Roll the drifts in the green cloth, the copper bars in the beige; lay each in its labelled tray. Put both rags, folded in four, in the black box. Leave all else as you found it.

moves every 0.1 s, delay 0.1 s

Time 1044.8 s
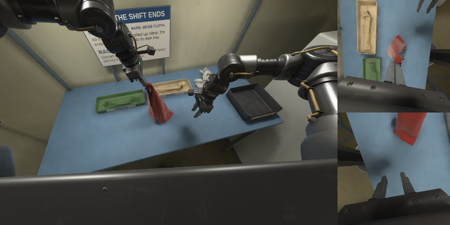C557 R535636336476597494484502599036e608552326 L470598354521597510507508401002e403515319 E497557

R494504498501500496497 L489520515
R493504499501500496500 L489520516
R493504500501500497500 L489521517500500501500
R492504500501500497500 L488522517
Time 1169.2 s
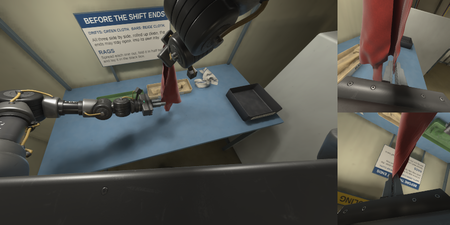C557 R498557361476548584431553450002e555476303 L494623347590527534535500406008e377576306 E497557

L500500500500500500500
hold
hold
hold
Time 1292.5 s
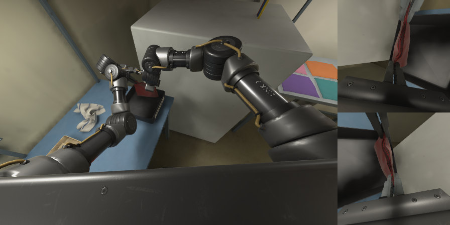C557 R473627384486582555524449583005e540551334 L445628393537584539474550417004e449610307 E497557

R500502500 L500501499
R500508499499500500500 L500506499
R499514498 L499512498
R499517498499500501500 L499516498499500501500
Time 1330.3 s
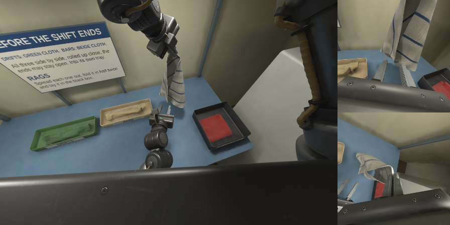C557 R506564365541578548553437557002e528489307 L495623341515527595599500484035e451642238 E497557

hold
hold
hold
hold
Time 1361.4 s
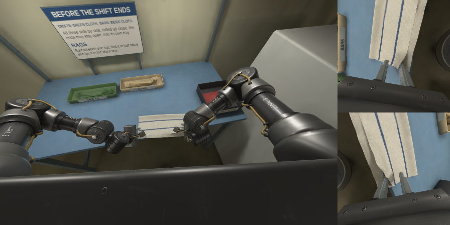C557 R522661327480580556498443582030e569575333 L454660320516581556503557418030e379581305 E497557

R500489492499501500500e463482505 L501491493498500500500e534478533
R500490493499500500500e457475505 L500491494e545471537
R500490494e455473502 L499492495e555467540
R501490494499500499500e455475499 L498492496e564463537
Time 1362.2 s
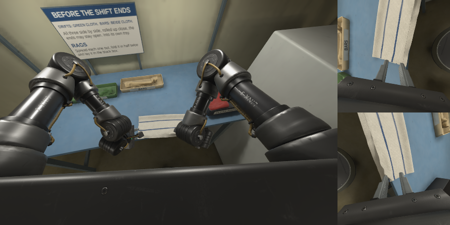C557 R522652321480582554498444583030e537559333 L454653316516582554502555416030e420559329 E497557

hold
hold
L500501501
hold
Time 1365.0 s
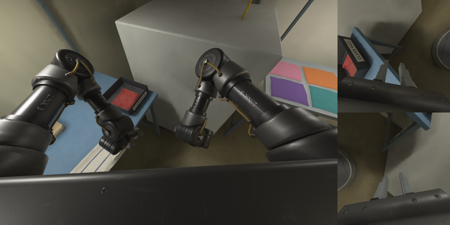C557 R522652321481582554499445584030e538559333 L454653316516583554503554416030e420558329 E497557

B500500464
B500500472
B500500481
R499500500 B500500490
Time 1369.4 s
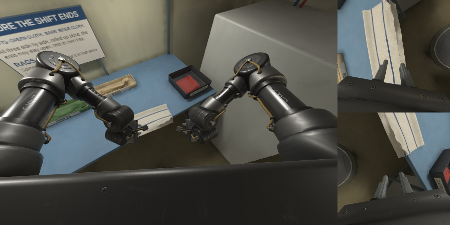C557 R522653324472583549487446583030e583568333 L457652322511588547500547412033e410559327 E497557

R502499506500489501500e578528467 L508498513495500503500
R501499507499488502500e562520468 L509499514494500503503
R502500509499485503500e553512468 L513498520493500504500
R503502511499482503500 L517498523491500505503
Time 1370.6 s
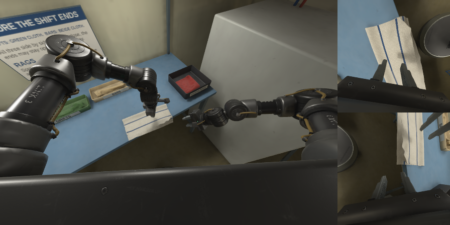C557 R525656334440574531451436559038e626580307 L476651350496599515489514402041e429550330 E497557

R496508501513500508500 L515504525495506499500
R497508501513500508504 L514504526495506500500
R497507501513500507500 L514505525496507500500
R497507501513501507505e500523482 L515505525496507499500
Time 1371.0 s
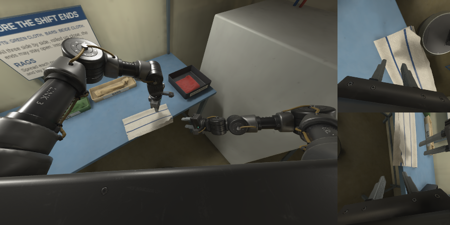C557 R523660334433560544458421545046e628591298 L483653361498600507479507402041e438552330 E497557

R497506501513500508500e497522484 L514504525495506499500
R497507500514500508504e496523484 L513504525495506500500
R497507501513500507500e494522486 L513504524496506500500
R497506500512500506500 L513504522496506500500
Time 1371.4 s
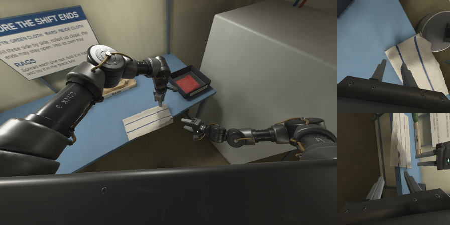C557 R522662335427543554468410528055e627600291 L489655371499600499470499405041e454557328 E497557

R498503500508500504500 L509501515
L504500506500501500500
L499500502
hold
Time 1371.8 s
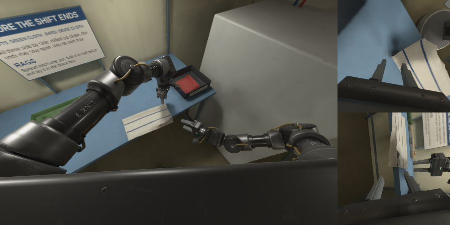C557 R522663335426536557471407522055e625604289 L491655375499600498467497406041e464561325 E497557

hold
hold
L502505499
L502510499500501500500
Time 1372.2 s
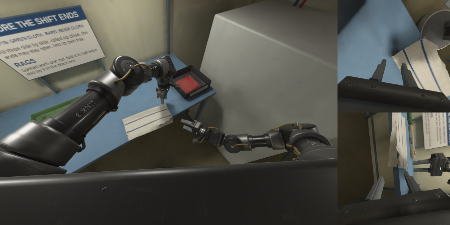C557 R522663335426537556471407522055e625604289 L491656375499600498467498406041e464561325 E497557

L502513498
L502512499500501500500
L501512499500501500500
L501511499
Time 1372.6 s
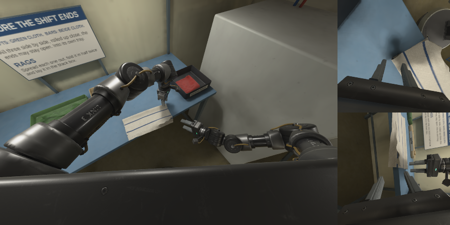C557 R522663335426537556471407522055e625604289 L492661374499600497465497406041e467566323 E497557

L500511500
L500510500
L500508500
L500507500
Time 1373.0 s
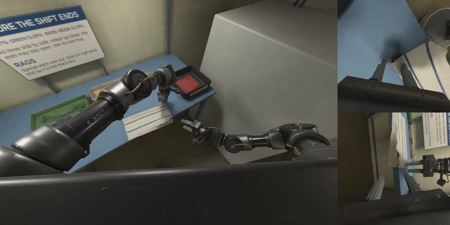C557 R522663335426537556471407522055e625604289 L492665374499600497465497406041e469571321 E497557

L500507500
L500506500
hold
hold
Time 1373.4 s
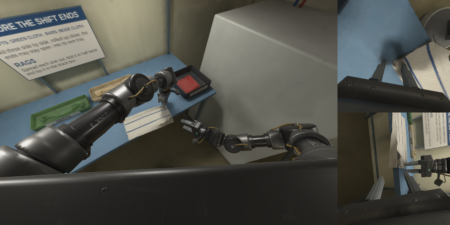C557 R522663335426537557471407522055e625604290 L492666374499600497465497406041e470573320 E497557

R500501501
L500503500500500500493
hold
hold
hold
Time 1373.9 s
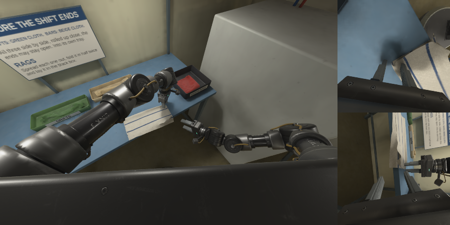C557 R522663335426537557471407522055e625604290 L492666374499600497465497406034e471573320 E497557

L500503500500500500493
hold
hold
hold
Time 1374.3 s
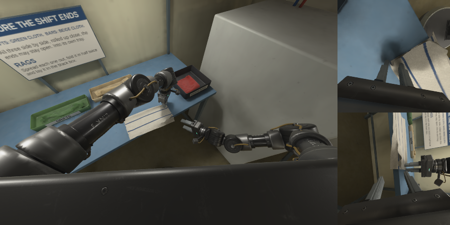C557 R522663335426537556471407522055e625604290 L492666374499600497465497406027e471573320 E497557

hold
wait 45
L500503500501500500490
L500503500501500500490
L499503500500500500490
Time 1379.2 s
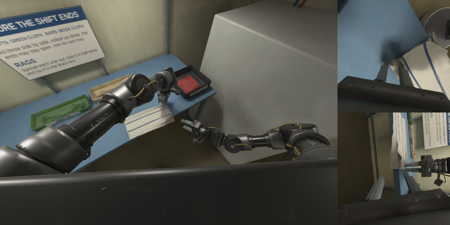C557 R522663335426537556471407522055e625604290 L492666374499600498465497406027e470572320 E497557

L499503501500500500490
L500503500500500500503
hold
hold
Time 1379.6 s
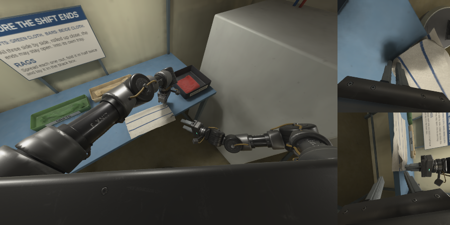C557 R522663335426537556471407522055e625604290 L492666374499600498465497406014e470572320 E497557

hold
L499503499500500500493
hold
hold
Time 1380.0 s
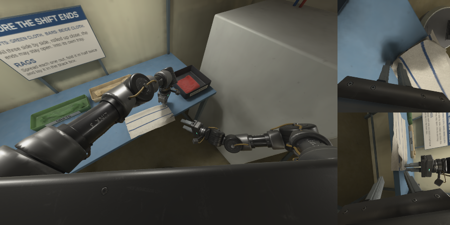C557 R522663335426537556471407522055e625603290 L492666374499600498465498406020e470572320 E497557

hold
hold
hold
L500503500500500500493
L499503500500500500493
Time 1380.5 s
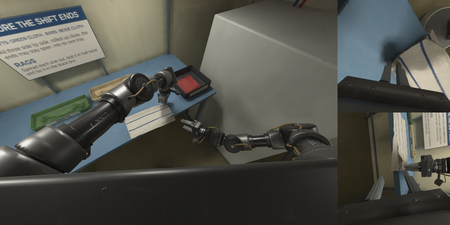C557 R522663335426537557471407522055e625604290 L492666374499600498465497406004e470572320 E497557

L499504500500500500504
hold
hold
L500503500500499500495
hold
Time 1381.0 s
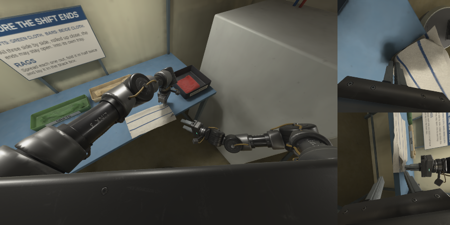C557 R522663335426537557471407522055e625604290 L492666374499600498465498406006e470572320 E497557

hold
hold
hold
hold
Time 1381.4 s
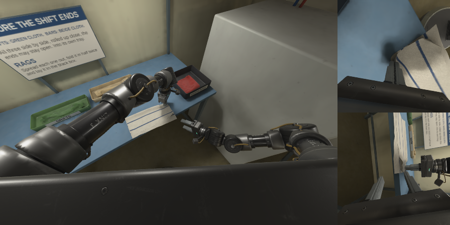C557 R522663335426537557471407522055e625604290 L492666375499600498466498406002e470573320 E497557

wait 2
L498502500500501500500
L497499501501503499500e495499503
L496496503501504499500e492495505
L496494504501505500500
L496494504501505500500
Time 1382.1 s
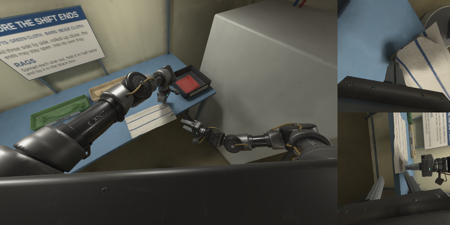C557 R522663335426537556471407522055e625603289 L491665375500600499461499408002e468570322 E497557

L496496505501504499500
L496499506500503499500
L496500507500503500500
L496499507500503500500
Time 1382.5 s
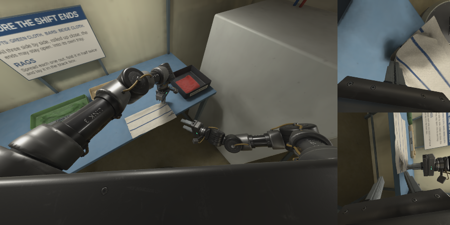C557 R522663335426537556471407522055e626603289 L490663377501600499456500410002e468570322 E497557

L496499507501503500500
L497499505
L498500502500501500500
hold
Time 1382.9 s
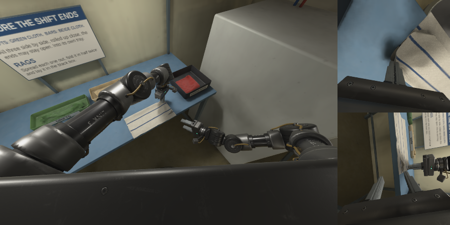C557 R522663335426537556471407522055e625603289 L488663380500600500453500412002e468571321 E497557

hold
hold
L501501499
L502502497500499500500
L503503495
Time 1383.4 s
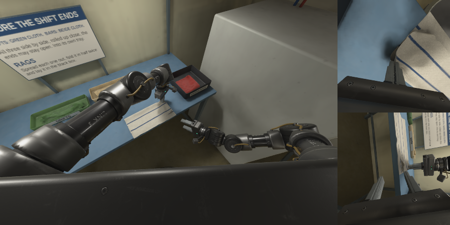C557 R522663335426537556471407522055e625603289 L488663380500600500453500412002e468571321 E497557

L502502495500499500500e497496502
L502502496500498500500e497496502
L502502496500498500500e497497502
L503502496
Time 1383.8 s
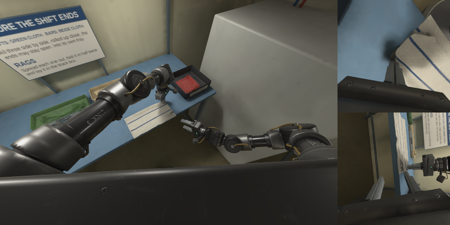C557 R522663335426537556471407522055e625604289 L490664378500600500455500410002e467570322 E497557

L503501496500499500500
L503501495500498500500
L503500495500498500500
L503500495500498500500
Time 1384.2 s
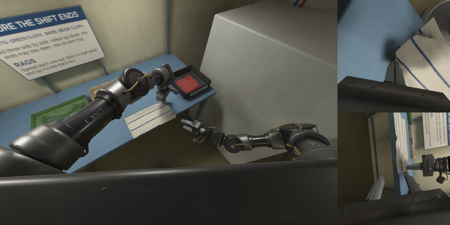C557 R522663335426537556471407522055e625603289 L491664376500600500457500409002e466569323 E497557

L503501495500498500500
L502501495500498500500
L502500495
L502500498500499500500
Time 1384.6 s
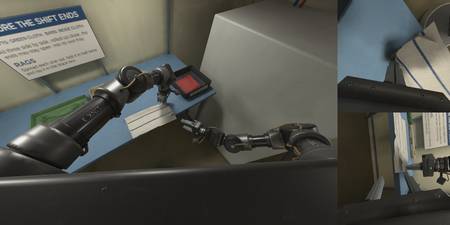C557 R522663335426537556471407522055e625603289 L492664374500600500460500408002e464568324 E497557

L501500499
hold
hold
hold
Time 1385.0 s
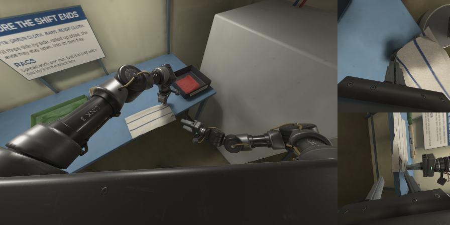C557 R522663335426537556471407522055e625603289 L492664373500600500461500408002e465568323 E497557

hold
hold
L499501499
hold
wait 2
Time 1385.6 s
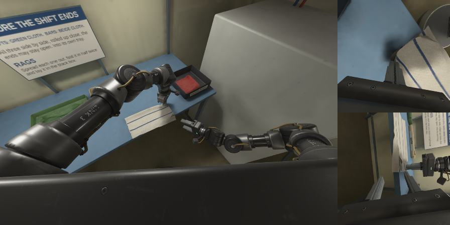C557 R522663335426537556471407522055e625603289 L492664373500600500461500408002e464568324 E497557

R494503505501503501500
R489506511502506502500
R486508513502507503500
R486508513502507503500
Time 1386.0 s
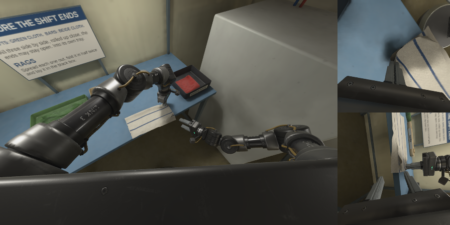C557 R518665339429533562475406522055e620609289 L492664373500600500461500408002e464568324 E497557

R486508512502507502500
R487508513502507502500
R489505511501505501500
R490502510
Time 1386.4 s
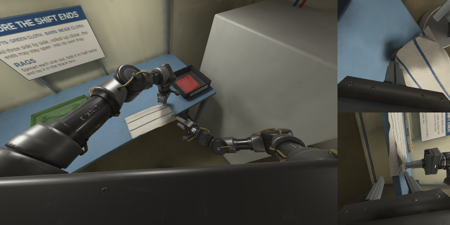C557 R512668344434530569480405522055e612616289 L492664373500600500460500408002e464568324 E497557

R491500510500501500500
R491500510500501500500
R492500509
R492499508500501500497
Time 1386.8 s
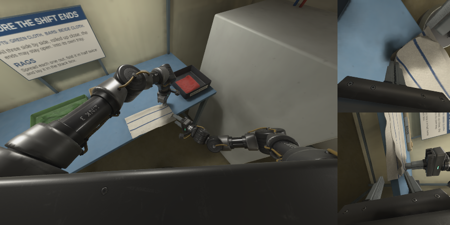C557 R509668348435530570480405522055e608617291 L492664373500600500460500408002e464568324 E497557

R494496506
R497494503
R499492501500500500494
R500492500500500500490
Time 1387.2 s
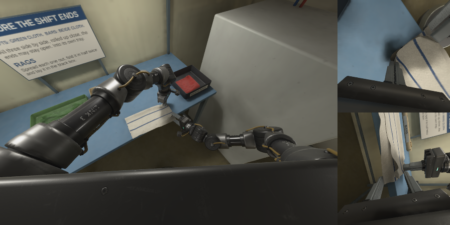C557 R507665350435530570480405522055e607616293 L492664373500600500460500408002e464568324 E497557

R500492500
R499493501500500500487e502495505
R499492501
R499492501500500500497
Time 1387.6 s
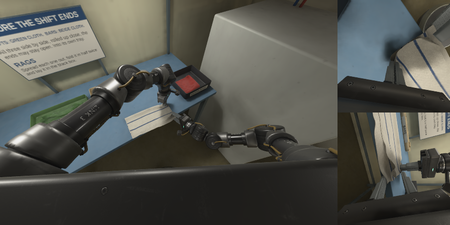C557 R507662350435530570480405522041e608614294 L492664373500600500460500408002e464568324 E497557

R499493500
R498492500
R498495502
R497499505
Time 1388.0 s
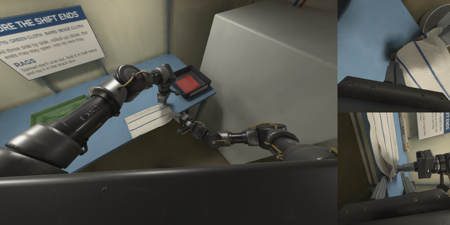C557 R506659351435530570480405522038e609613295 L492664373500600500460500408002e464568324 E497557

R496500505
R496500505
R496500505
R496500505
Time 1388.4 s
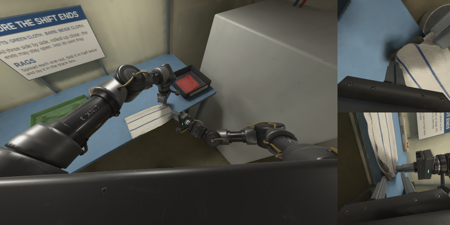C557 R505659353435530570480405522038e607613296 L492664373500600500461500408002e464567324 E497557

R496500504
R496501504
hold
hold
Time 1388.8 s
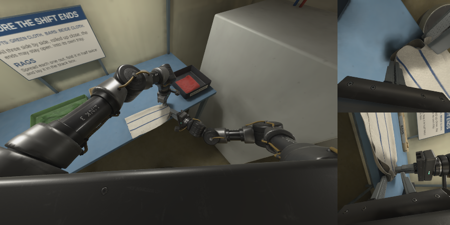C557 R503659355435530570480405522038e606614297 L492664373500600500461500408002e464567324 E497557

hold
R502500498501500501500
R503500496502500501500
R504501495502500501500
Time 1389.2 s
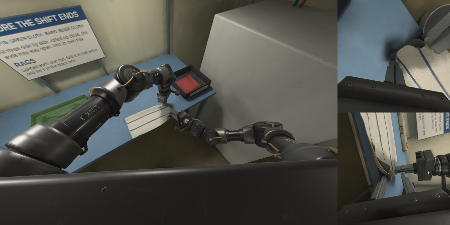C557 R504659354435528571481404521038e606614296 L492664373500600500460500408002e464568324 E497557

R504501495502500502500
R505501496
R505501496501500501500
R504500496502500502500
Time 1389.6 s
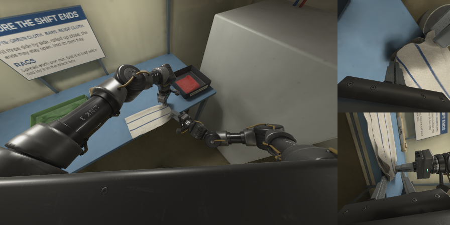C557 R506659352435526571483403519038e608615294 L492664373500600500460500408002e464568324 E497557

R503501496502500502500
R503502496502500502500
R503502496503500502500
R503502496503500502500
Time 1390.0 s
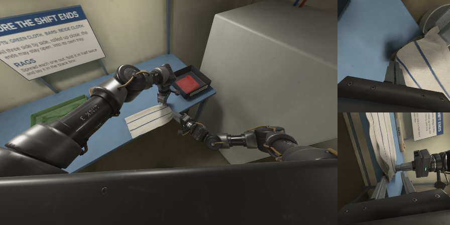C557 R507659350434521572486402516038e608616292 L492664373500600500460500408002e464568324 E497557

R503501496503500502500
R503501497503500503500
R503502496502500503500
R503502496502500503500
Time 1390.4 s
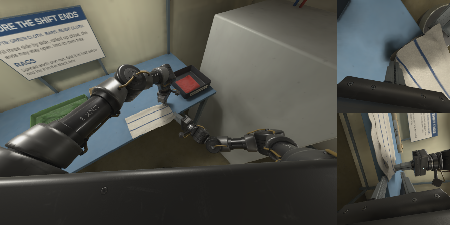C557 R509660349433516573490401512038e608618289 L492664373500600500460500408002e464568324 E497557

R503502497503500502500
R502502498
hold
hold
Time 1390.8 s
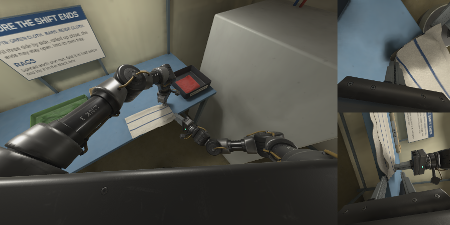C557 R510660348433513573491401509038e608619288 L492664373500600500461500408002e464568324 E497557

R500502499503500503500
R500503499506500506500
R501504499507500507500
R501504498507500507497
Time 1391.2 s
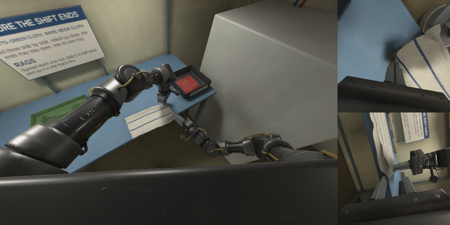C557 R510661348432503573498400503038e605622285 L492664373500600500460500408002e464567324 E497557

R501504498508500507500
R501504499508500507500
R501503499508500507500
R501504499507500506500
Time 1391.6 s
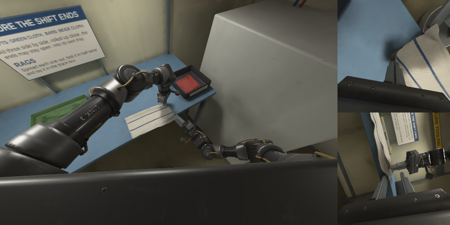C557 R510663347432488573509401491035e599628281 L492664373500600500460500408002e464567324 E497557

R501504498507501507500
R501503498507501507500
R501504498507500507500
R502504499508500507500
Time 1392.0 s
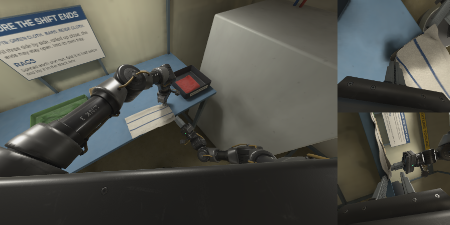C557 R511664347435474571518404481035e589634276 L492664373500600500461500408002e464568324 E497557

R501504498508500507500
R501503498507500506500
R500502499
R498501501501501501500
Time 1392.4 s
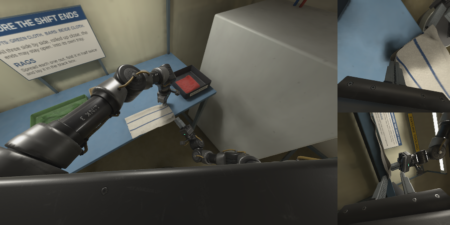C557 R512666346437462567526408472035e576638271 L492664373500600500460500408002e464568324 E497557

R498499502
R497499503
R497498503
R497498503
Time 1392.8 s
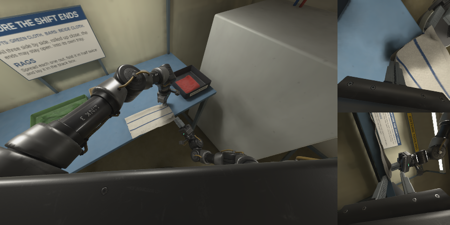C557 R510665347437462568526408472035e574638271 L492664373500600500461500408002e464568324 E497557

R498499502
R498499502
R497498503
R497498503
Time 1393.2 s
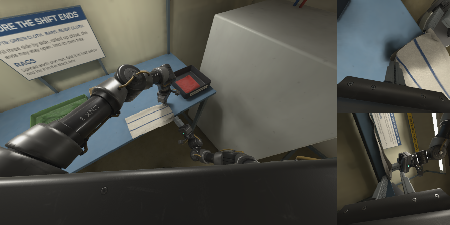C557 R509664348437462568526408472035e574638272 L492664373500600500460500408002e464568324 E497557

hold
hold
hold
R503502498
R505504495500500500503
